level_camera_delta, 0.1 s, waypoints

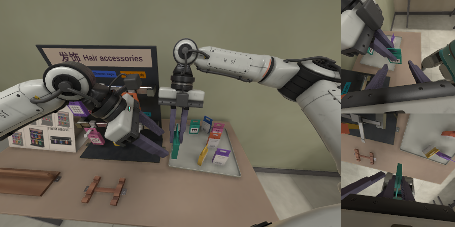R 19 304 251, -8 94 -34, 100 8 -1, 19. L -29 291 228, 57 82 11, 19 0 -98, 74. Base. Head -18 38. Camera 577, 0 62 79, 100 0 0

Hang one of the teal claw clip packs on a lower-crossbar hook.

R500497488500477500496 L500500500500499500500 B500500500 E503499
